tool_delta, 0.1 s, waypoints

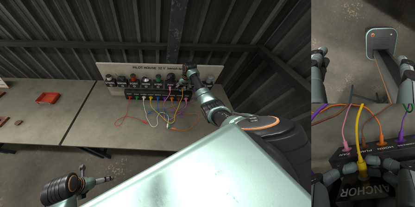R 218 625 601, 2 99 10, -99 0 17, 13, tips 0 -18 128, 12 11 131, -12 13 130. L -302 667 -18, 1 100 0, 93 -1 36, 126, tips 0 75 145, 12 -74 147, -12 -74 147. Base. Head -26 53. Camera 799, 0 80 60, 100 0 0

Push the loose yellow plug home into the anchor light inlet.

R497501501500500502517t500494501i500513499m500511500 L501500500500499500500 B500500500 E501499
